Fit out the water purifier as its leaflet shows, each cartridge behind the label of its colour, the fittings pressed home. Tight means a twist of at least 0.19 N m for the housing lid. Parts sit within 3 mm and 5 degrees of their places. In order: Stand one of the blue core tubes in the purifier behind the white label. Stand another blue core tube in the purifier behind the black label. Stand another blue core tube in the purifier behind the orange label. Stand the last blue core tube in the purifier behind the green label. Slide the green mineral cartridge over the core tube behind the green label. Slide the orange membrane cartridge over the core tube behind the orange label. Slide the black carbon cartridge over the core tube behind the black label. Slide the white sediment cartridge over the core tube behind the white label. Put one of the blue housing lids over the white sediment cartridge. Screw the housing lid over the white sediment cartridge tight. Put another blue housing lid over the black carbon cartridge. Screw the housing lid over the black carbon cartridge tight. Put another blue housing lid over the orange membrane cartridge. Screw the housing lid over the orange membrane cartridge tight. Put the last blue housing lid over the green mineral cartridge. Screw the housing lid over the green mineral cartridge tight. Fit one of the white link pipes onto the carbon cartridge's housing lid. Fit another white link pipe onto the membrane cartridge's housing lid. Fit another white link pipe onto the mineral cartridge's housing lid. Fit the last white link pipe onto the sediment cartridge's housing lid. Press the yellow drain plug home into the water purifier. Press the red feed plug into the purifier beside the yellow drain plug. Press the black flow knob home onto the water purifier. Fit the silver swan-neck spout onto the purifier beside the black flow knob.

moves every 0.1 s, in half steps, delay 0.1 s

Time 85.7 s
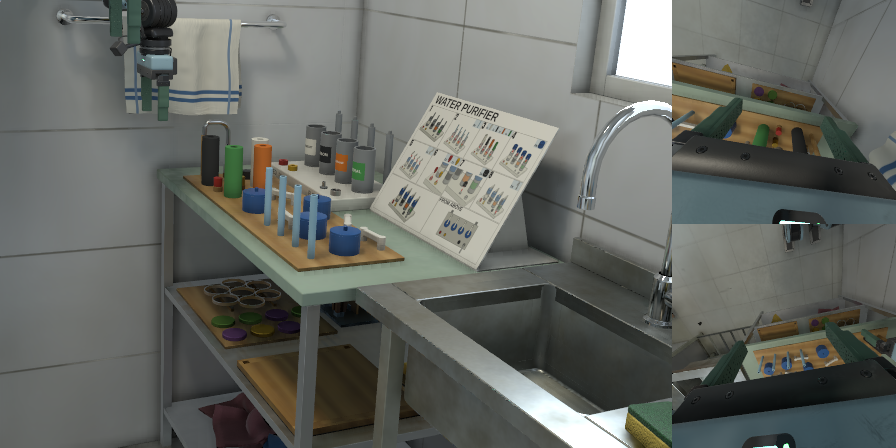C517 R409543652500600500455500589110e393478577 L407591731499600501455499589110e349499765

hold
B501499499
B505495498
B511491496
B517486493
B522481491
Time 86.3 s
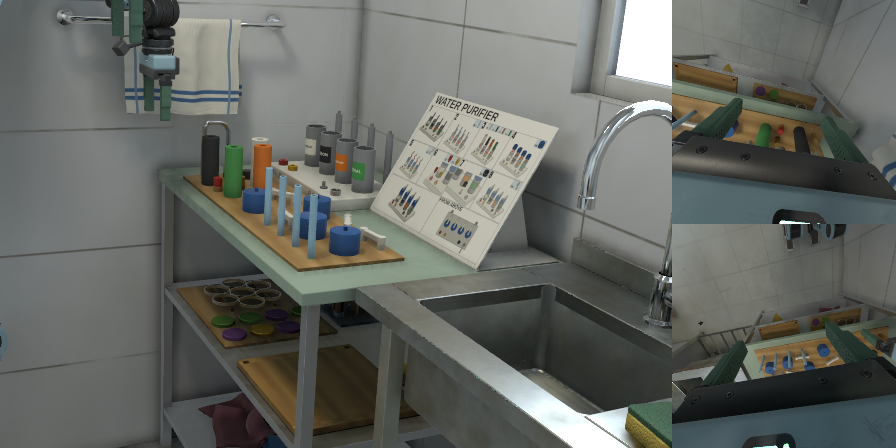C517 R412543650500600500456500590110e398478574 L411591729500600501455499590110e355499764

B526477489
B530474487
B534471486
B537468485
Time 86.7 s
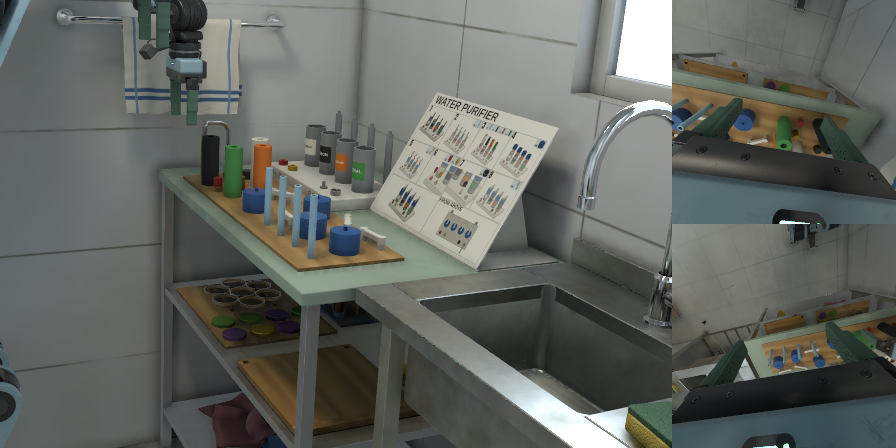C517 R428543642500600500459500591110e411478566 L429591721500600501459499591110e376499757

B539465483
B541464482
B543463482
B544462482
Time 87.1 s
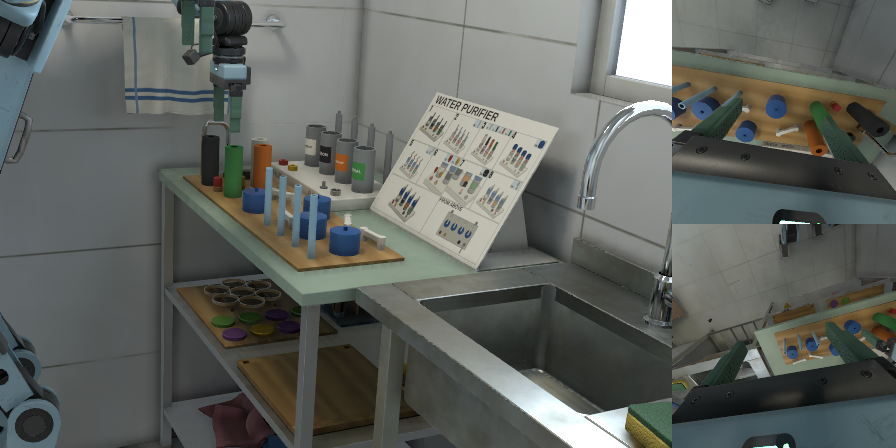C517 R449543630500600500464500593110e429478555 L455591708500600501463499593110e404499747

B543462481
B542462481
B541463482
B540466484
